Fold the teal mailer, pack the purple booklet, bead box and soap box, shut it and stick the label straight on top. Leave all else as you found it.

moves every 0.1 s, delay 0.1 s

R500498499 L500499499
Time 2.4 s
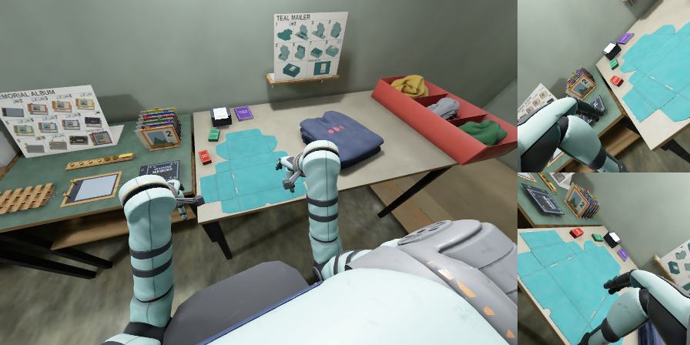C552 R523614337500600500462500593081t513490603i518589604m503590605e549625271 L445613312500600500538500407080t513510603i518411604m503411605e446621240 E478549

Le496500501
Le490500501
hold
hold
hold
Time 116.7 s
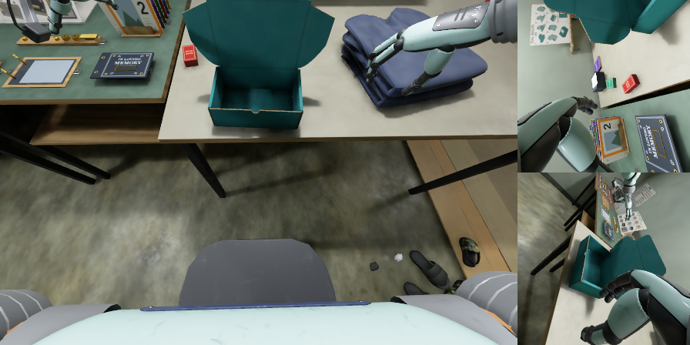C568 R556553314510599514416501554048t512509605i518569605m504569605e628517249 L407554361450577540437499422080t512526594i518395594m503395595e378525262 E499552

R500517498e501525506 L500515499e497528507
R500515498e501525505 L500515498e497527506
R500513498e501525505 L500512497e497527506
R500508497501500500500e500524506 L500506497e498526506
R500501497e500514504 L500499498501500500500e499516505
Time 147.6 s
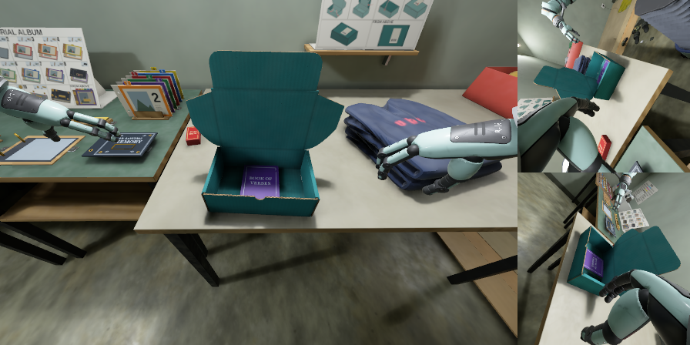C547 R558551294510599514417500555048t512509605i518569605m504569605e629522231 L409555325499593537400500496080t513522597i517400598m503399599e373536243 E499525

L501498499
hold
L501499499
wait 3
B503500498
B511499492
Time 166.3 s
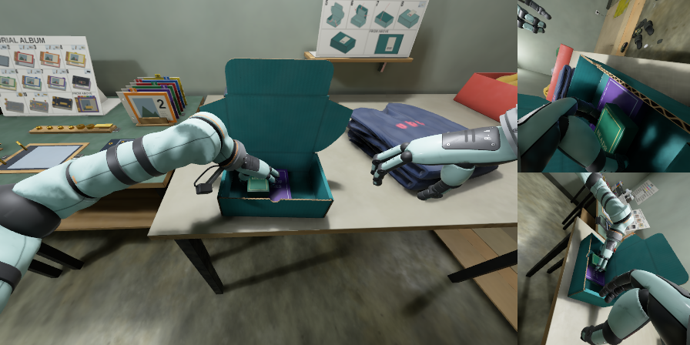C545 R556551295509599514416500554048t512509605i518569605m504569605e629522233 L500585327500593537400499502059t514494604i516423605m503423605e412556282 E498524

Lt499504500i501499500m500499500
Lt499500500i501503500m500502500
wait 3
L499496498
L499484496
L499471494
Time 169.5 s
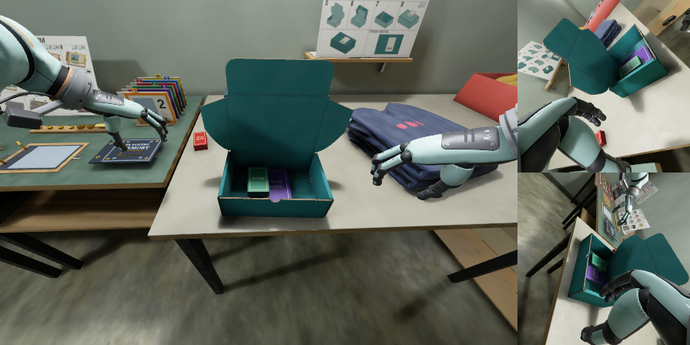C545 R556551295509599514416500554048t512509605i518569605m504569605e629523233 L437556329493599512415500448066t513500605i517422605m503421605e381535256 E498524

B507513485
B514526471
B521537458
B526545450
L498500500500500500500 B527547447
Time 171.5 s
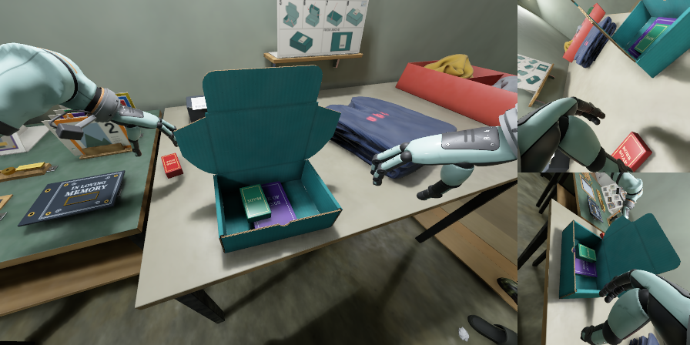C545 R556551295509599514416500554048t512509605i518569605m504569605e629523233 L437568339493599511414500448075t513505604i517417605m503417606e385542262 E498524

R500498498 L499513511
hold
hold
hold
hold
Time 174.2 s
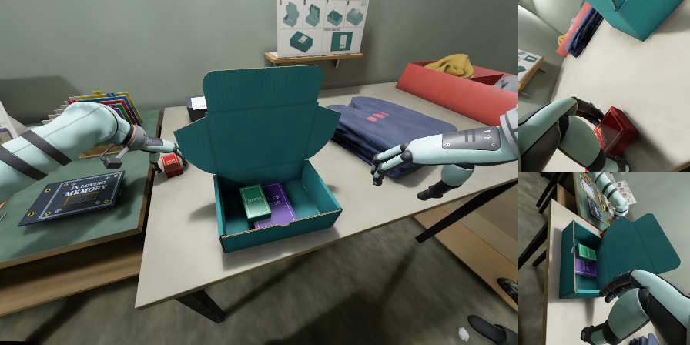C545 R556551295509599514416500554048t512509605i518569605m504569605e629522233 L435590346493599512414500449061t513498605i517425605m503424606e387554265 E498524

Lt500489500i500511500m500512500
Lt500490500i500499500m500506500
Lt500495499i500503499m500501499
Lt501483497i500511498m500505498
Lt502473492i500520495m501510496
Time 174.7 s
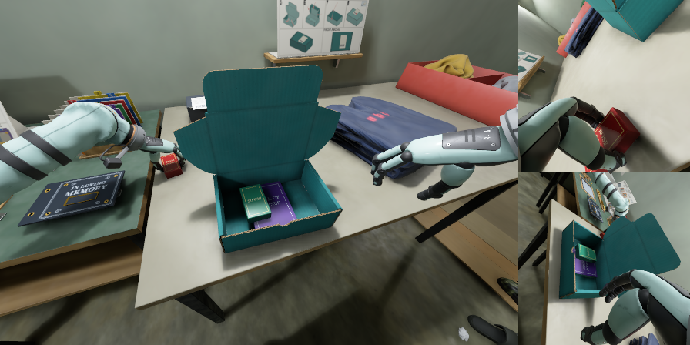C545 R556551295509599514416500554048t512509605i518569605m504569605e629522233 L435590346493599512414500449042t513488605i517434606m503434606e387554265 E498524

Lt502470492i500521495m501511497
Lt502469491i499522495m501513497
Lt502469491i499522494m500513497
hold
hold
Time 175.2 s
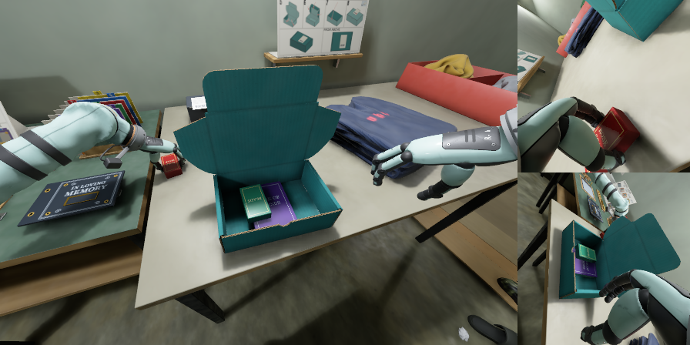C545 R556551295509599514416500554048t512509605i518569605m504569605e629522233 L435590346493599512414500449039t513488605i518436605m504436605e387554265 E498524

L500496499
L500491499
L500481498
L501473496
L503471486500501500500
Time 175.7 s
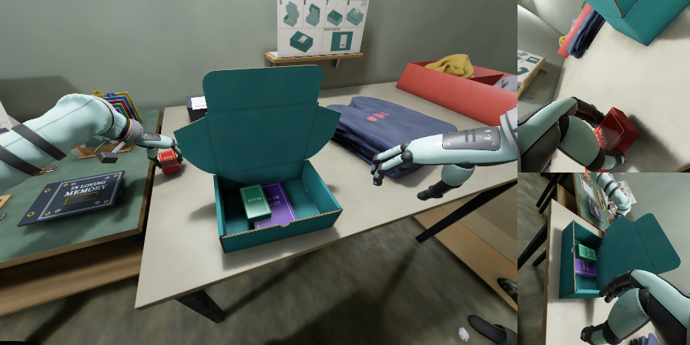C545 R556551295509599514416500554048t512509605i518569605m504569605e629522233 L435585346493599512414500449039t513488605i518436605m503436605e387552265 E498524

L505473474500502500500
L508476463500502500500e485484482
L510480456500503499500e484483478
L511482452499503499500
L511482451499503500500
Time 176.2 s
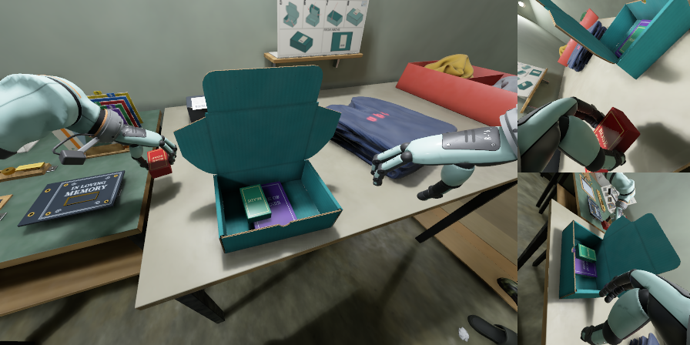C545 R556551295509599514416500554048t512509605i518569605m504569605e629522233 L438574331493599513412500452039t513488605i518436605m503436605e380543257 E498524

L511482452499504500500
L511482453499504499500
L514483453499504499500
L519483455499504500500
L529486465499504500500
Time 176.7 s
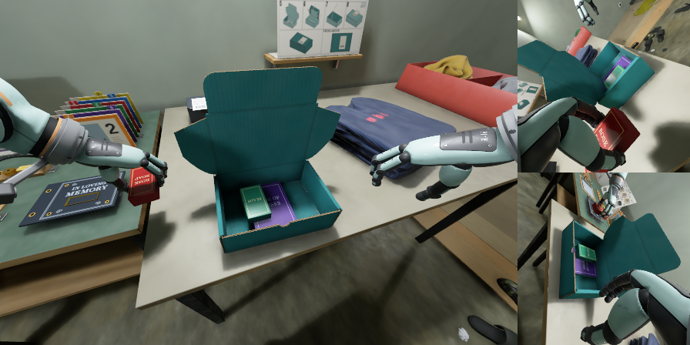C545 R556551295509599514416500554048t512509605i518569605m504569605e629523233 L446564303494599514409500458039t513488605i518436605m503436605e374534242 E498524

L540490476499504499500
L546496490499504499500
L548499502499504500500
L549501507499504500500
L549502509500503499500
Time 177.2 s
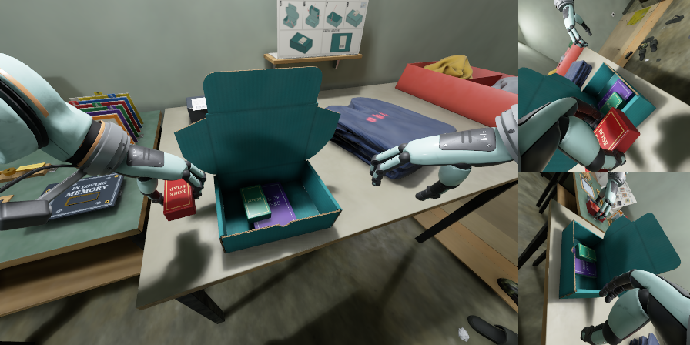C545 R556551295509599514416500554048t512509605i518569605m504569605e629523233 L466561296495599513407499464039t513488605i518437605m503436605e381535257 E498524

L549502509501503499500
L549501510501503499500
L548501510501503499500
L548502510501503499500
L548503510501503499500
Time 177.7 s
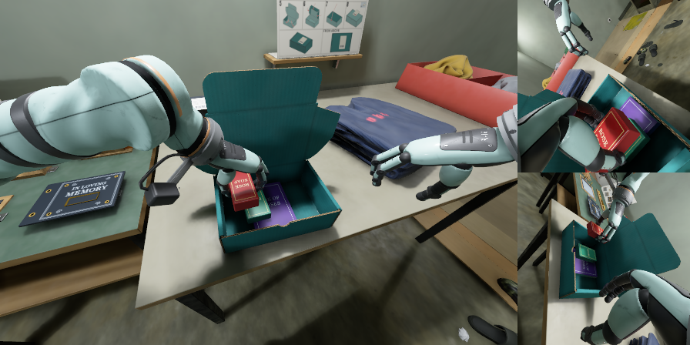C545 R556551295509599514416500554048t512509605i518569605m504569605e629523233 L496563303495599513404499470039t513488605i518437605m503436605e403537278 E498524

L547503510501503499500
L541501509501503499500
L533500507
L518500503501501499500
hold
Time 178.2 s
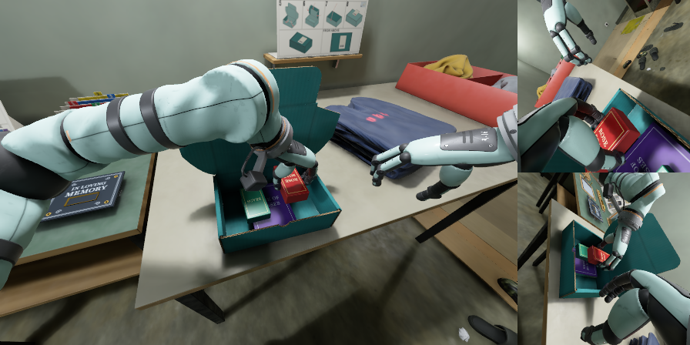C545 R556551295509599514416500554048t512509605i518569605m504569605e629523233 L517565308496599513403499475039t513488605i518437605m503436605e425537287 E498524

hold
hold
hold
hold
L497506509
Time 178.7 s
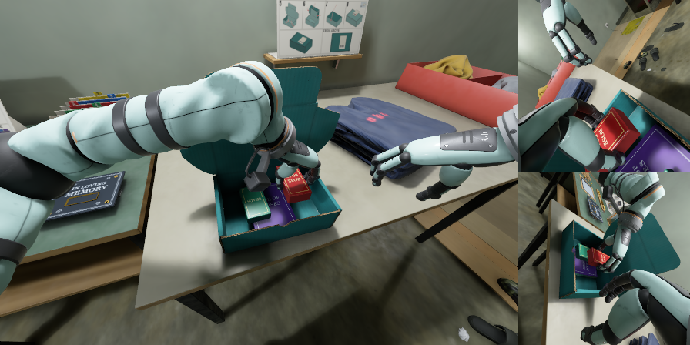C545 R556551295509599514416500554048t512509605i518569605m504569605e629523233 L518565308496599513403500475039t513488605i518437605m503436605e427538288 E498524

L494514518500499500500
L494521515
L496525507
L498526501t503468490
L499525499
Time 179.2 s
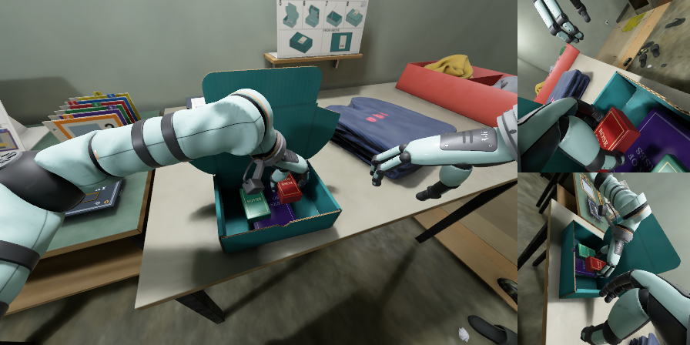C545 R556551295509599514416500554048t512509605i518569605m504569605e629523233 L517575314496599513403500474039t513488605i518437605m503436605e426545288 E498524

L499521499
L499516499
L500508498
hold
L499498499
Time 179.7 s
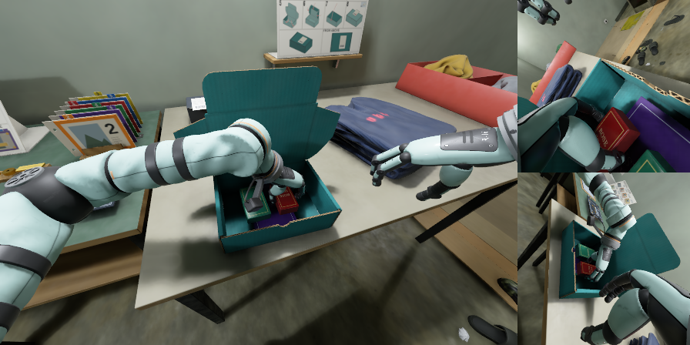C545 R556551295509599514416500554048t512509605i518569605m504569605e629523233 L517586314496599513403500474039t514488605i518436605m503436605e425552287 E498524

hold
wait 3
L498498498
hold
hold
hold
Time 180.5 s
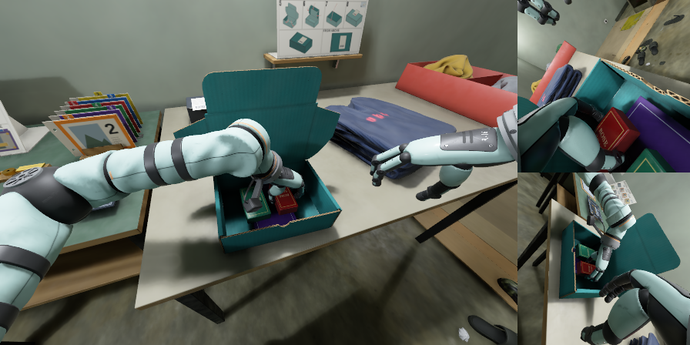C545 R556551295509599514416500554048t512509605i518569605m504569605e629523233 L516586314496599513403500474039t514488605i518436605m503436605e425552287 E498524

Lt501483497i499511498m500506499
Lt500501500i500501500m500501500
Li500499500m500499500
Lt500501500i500498500m500498500
Lt500501500i500497500m500497500
Lt500501500i500497500m500497500
Lt500507500i500492500m500492500
L499498499t500505500i500494500m500494500
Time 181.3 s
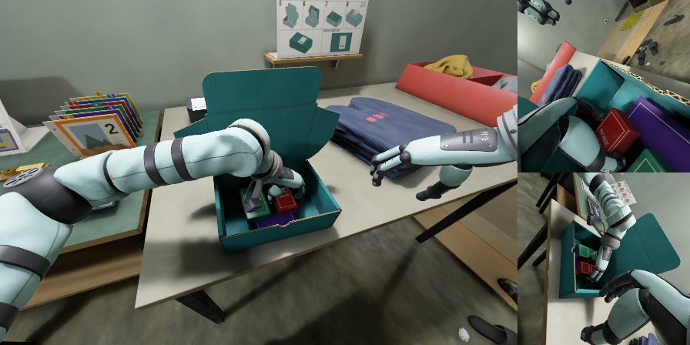C545 R556551295509599514416500554048t512509605i518569605m504569605e629523233 L516586314496599513403500474046t513491605i518433605m503433606e425552287 E498524

Lt499503500
hold
hold
Lt500499500
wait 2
L500493498
L500483497
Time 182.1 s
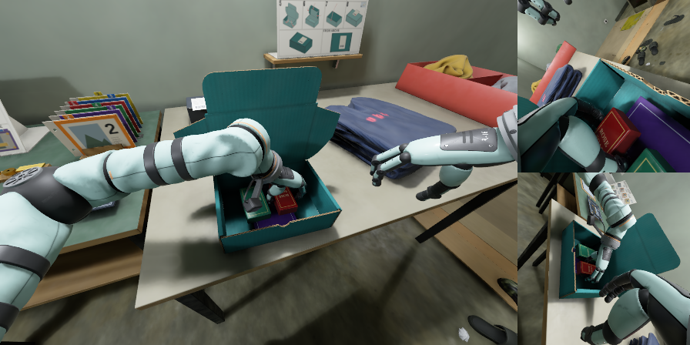C545 R556551295509599514416500554048t512509605i518569605m504569605e629523233 L516586314496599513403500474055t513495605i518427605m503427606e425552287 E498524

L500474495
L500468493
L500468494
L500471495
L500480496
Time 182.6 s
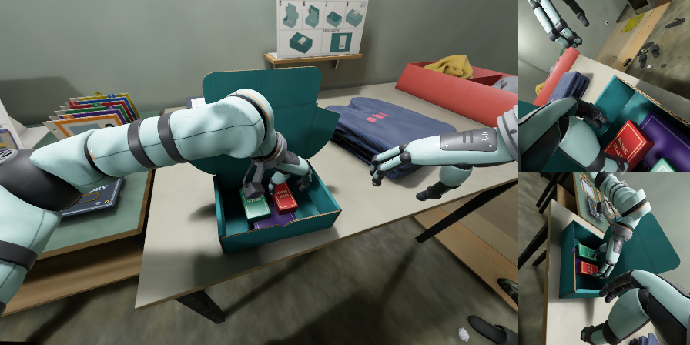C545 R556551295509599514416500554048t512509605i518569605m504569605e629523233 L517572312496599514403500474055t513495605i518427605m503427606e425543288 E498524

L500490497
hold
hold
L499499499
R499496498 L499497499
R499491498e500496502 L499491498e500493498
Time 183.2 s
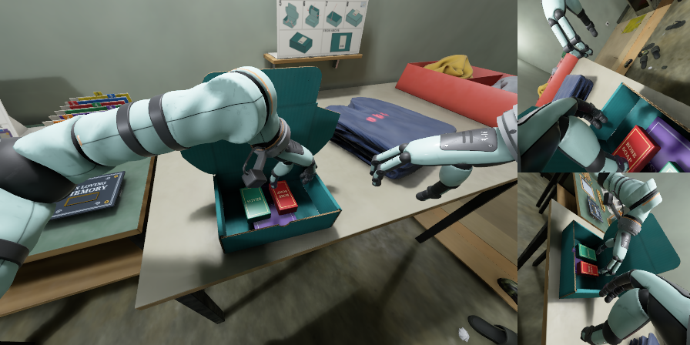C545 R556551295509599514416500554048t512509605i518569605m504569605e629523233 L517567312496599513403500474055t513495605i518427605m503427606e426540288 E498524

R499485497501500500500e500489501 L499484498501500500500e500485494
R499479496e500482500 L499479497e501479491
R499476496e499479501 L499476497e502477490
R499472498501500500500e499481504 L499473498e503476490
R499474500e499482504 L499475499e503477490
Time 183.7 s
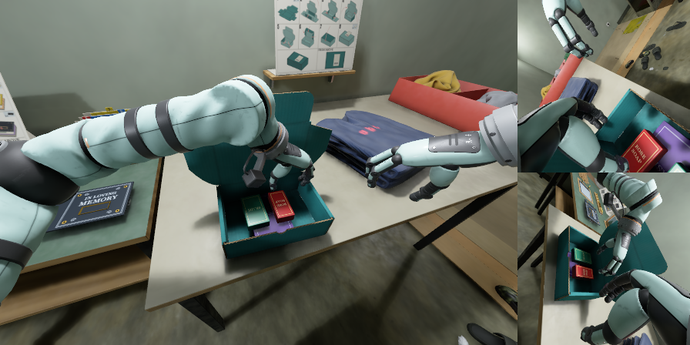C542 R556552299509598515416499554048t512509605i518569605m504569605e628525238 L517568317496599514403500474055t513495605i518427605m503427606e426539290 E498524

R499479500e499481503 L499478500e502479491
R499480499e499482503 L499480500e502481491
R499478499e499482502 L499479499e503480491
R499477499e499481502 L499478499e503479491
R499478499e498482502 L499478498e503480491
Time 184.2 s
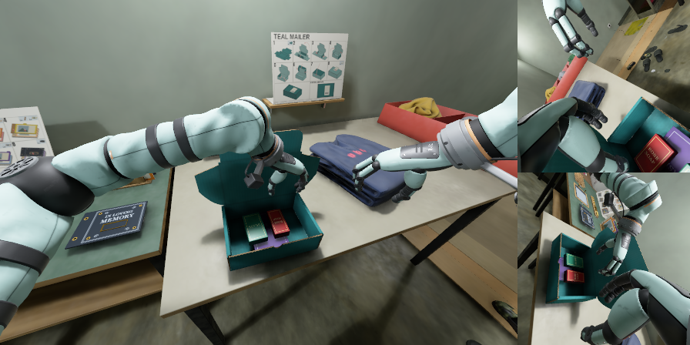C538 R556556309509598516416499554048t512509605i518569605m504569605e628531247 L516572326496599514403500474055t513495605i518427605m503427606e427543294 E498524

R499479499e498482502 L499479499e503481492
R499481499e498484502 L499481500e503482493
R499482500e498486502 L499482500e503484493
R499481500e498485502 L499481499e503484493
R499480499e498484502 L499480499e503483493
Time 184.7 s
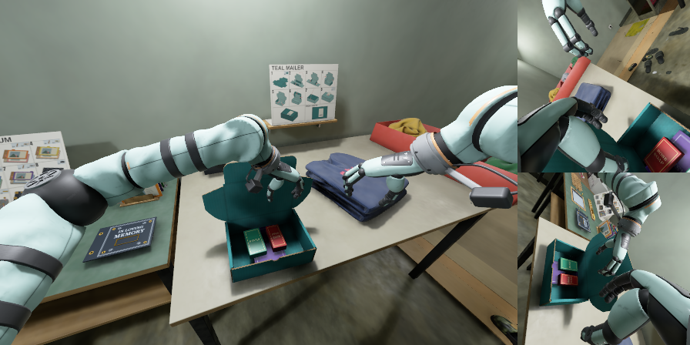C535 R555560317509598516416499554048t512509605i518569605m504569605e627534255 L516576334496599514403500474055t513495605i518427605m503427606e428545297 E498524

R499481498e498484502 L499481499e503483493
R499481499500500500500e498484502 L499481499e504483493
R499479500e497483502 L499480499e504483493
R499479500e497483503 L499480499e504483494
R499482500499500500500e497485502 L499483500e504485494
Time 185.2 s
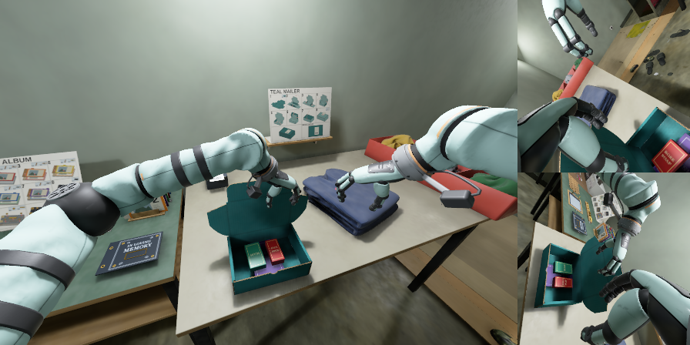C531 R555564325509598516416499554048t512509605i518569605m504569605e626538262 L516579341496599514403500474055t513495605i518427605m503427606e430548301 E498524

R499487500e498486502 L499487500e504488495
R499492500e499492501 L499492500e503494497
R499497500 L499497499e502500499
L499499499499500500500
hold
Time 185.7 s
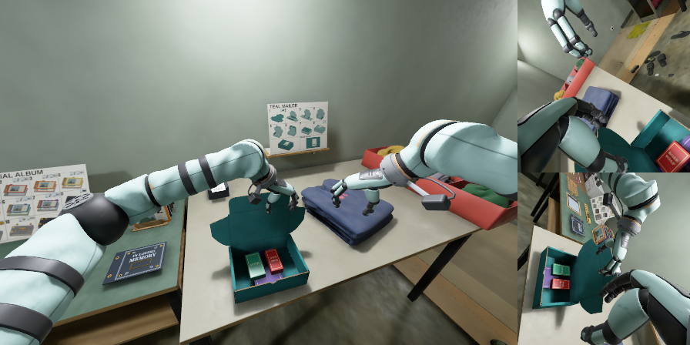C529 R555567330509599514416500554048t512509605i518569605m504569605e625542267 L516583347496599514403500474055t513495605i518427605m503427606e431553304 E498524

hold
hold
L498497498 B500498501
B501488509
L500498499 B502474520
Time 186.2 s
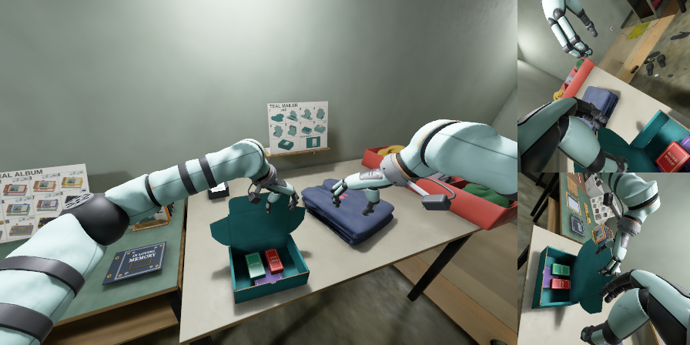C529 R555567330509599515416500554048t512509605i518569605m504569605e625542267 L516583347496599513403500474055t513495605i518427605m503427606e431553303 E498524

R505500500500500500500 B503461530
B504451537
B505445541
B505446541
B505452538
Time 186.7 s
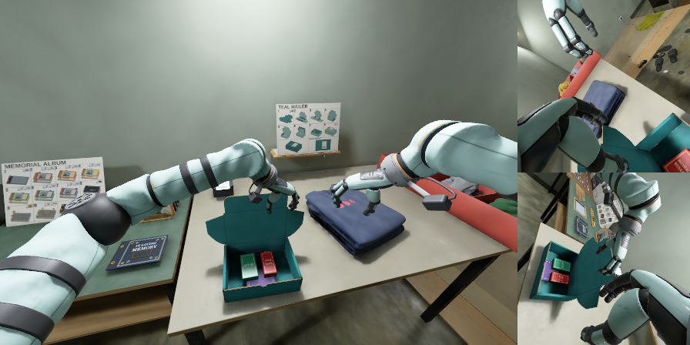C529 R555568330509599515416500554048t512509605i518569605m504569605e625542267 L516583347496599513403499474055t513495605i518427605m503427606e431553304 E498524

B504461530
B502474520
B500489508
hold
R495496496
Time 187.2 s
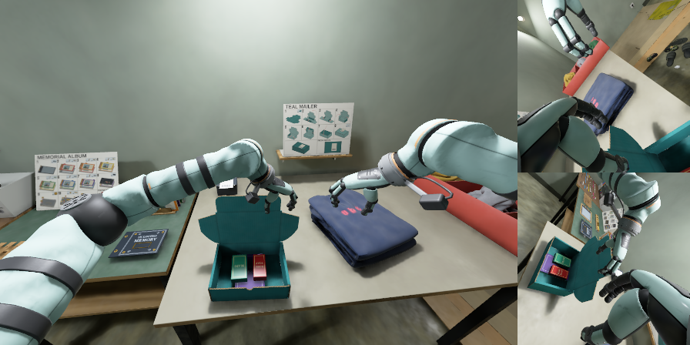C530 R554568330509599514416500554048t512509605i518569605m504569605e622542267 L514584347496599513403499474055t513495605i518427605m503427606e428553302 E498524

hold
hold
hold
hold
hold
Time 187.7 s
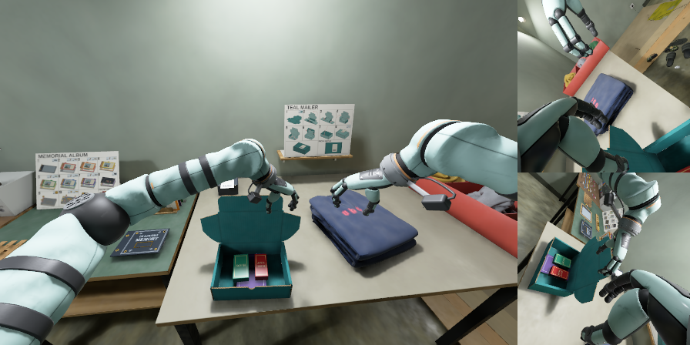C529 R555567330509598515416500554048t512509605i518569605m504569605e625542267 L516583347496599513403500474055t513495605i518427605m503427606e432553304 E498524

hold
hold
E502502
E519515
E548538
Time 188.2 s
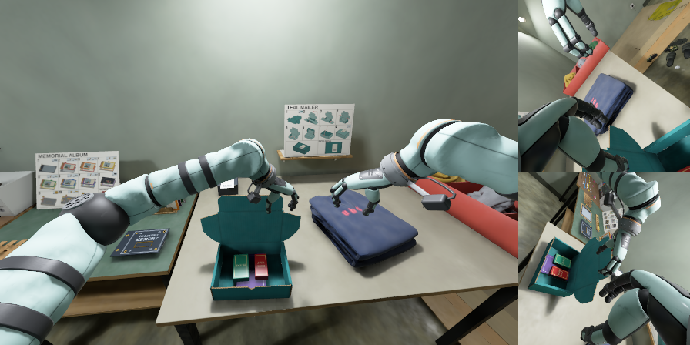C530 R555567330509598515416500554048t512509605i518569605m504569605e625542267 L516583347496599513403500475055t513495605i518427605m503427606e431553304 E498524

E577561
E591572
E583566
E556545
hold
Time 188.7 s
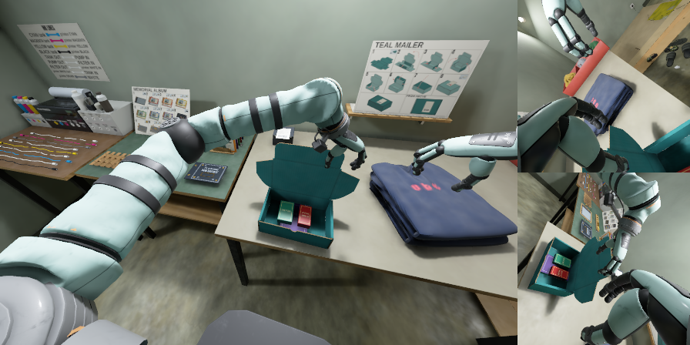C546 R588561306514598510440500580048t512509605i518569605m504569605e631536222 L558577336501599513401500511055t513495605i518427605m503427606e463547326 E519540

hold
hold
hold
hold
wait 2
R499499501500498499500
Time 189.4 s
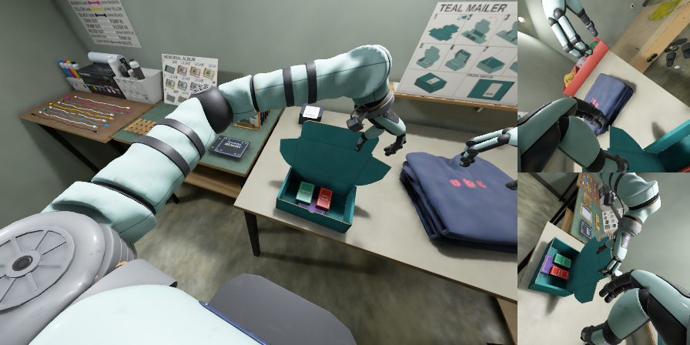C550 R596560298515598509449500586048t512509605i518569605m504569605e630534210 L568576331502599513402500520055t513495605i518427605m503427606e473545330 E525545

R501502506500492497500
R504506512501483494500e502519520 Le500501500
R506511518502475491500e502530527
R508517523503468491500e499538534
R509524524505463493500e495546535
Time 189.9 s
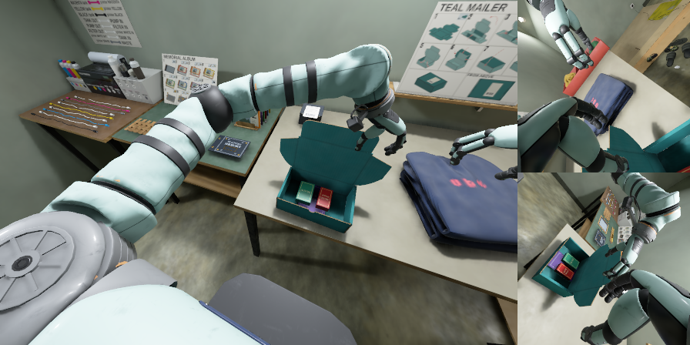C550 R598564305521596516425505566048t512509605i518569605m504569605e630542218 L568575331502599513402500520055t513495605i518427605m503427606e473545330 E525545

R508531523508462495500e491551531
R506537520511463498500e487552527
R504539516511467500500e484549522
R501536511511473501500e483541516
R499529506510481502500e486531510
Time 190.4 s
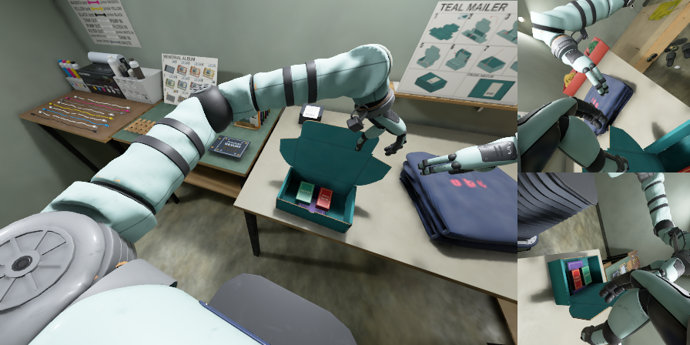C550 R602583317504590543400502505048t512509605i518569605m504569605e625568233 L568575330502599513402500520055t513495605i518427605m503427606e473545330 E525545

R498517503506489502500e491519506
R498506500
hold
R498498499500500499500
hold
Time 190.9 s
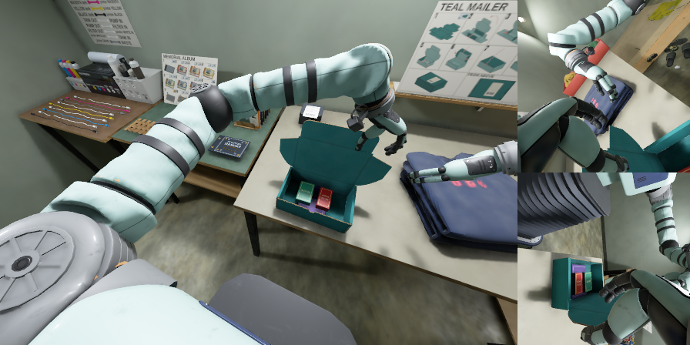C550 R602590318495587550400500490048t512509605i518569605m504569605e621577235 L568575330502599513402500520055t513495605i518427605m503427606e473545329 E525545

R499498500
hold
R497497502501497499500t501505500i500495500m499495500 L492500502501502499500t500495500i500505500m500505500
R494495506503491496500 L480502508503505498500
R491493510504486493500i500495500 L467505515504509497500i500505500m500505500
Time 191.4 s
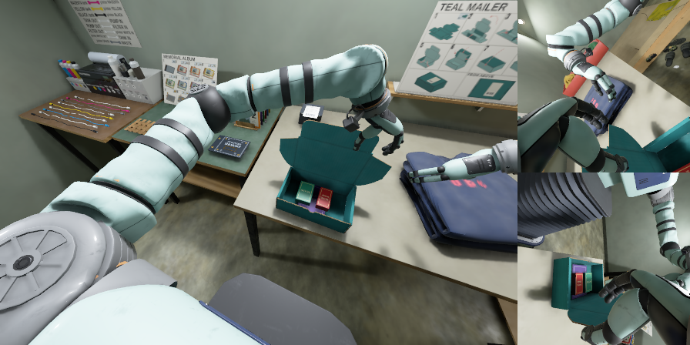C550 R601590320494586550401501486044t512511605i518567605m503567605e620577236 L566576332504599515403500523051t513493605i518429605m503429606e471546330 E525545

R491493512504485492500i500498500m500499500 L457507520505512497500t500496500i500505500m500506500
R491493512505485492500t500508499i500495500m500498500 L452508522505513496500t500496500i500504500
R491493511505485493500t500501500i500499500m500499500 L452508522506514496500t500496500
R492493511505485493500 L452508522506514497500t500498500i500502500m500502499
R493493511504485493500i500502500 L452508522506514497500t500491499i500507499m500504499
